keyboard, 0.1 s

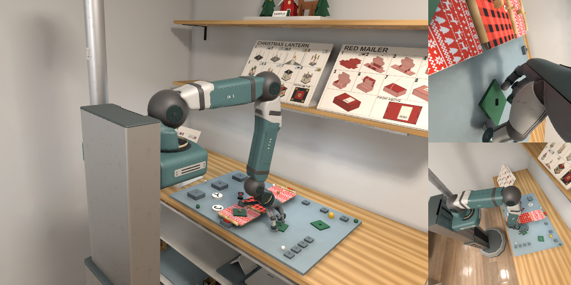R 296 683 1101, 37 90 -23, 53 0 85, 39, tips 14 9 115, 15 84 116, 6 43 74. Base. Camera 1582, 2 30 95, 100 -5 0

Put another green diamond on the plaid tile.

> d1 f2 x7 thumb 0 1 -2
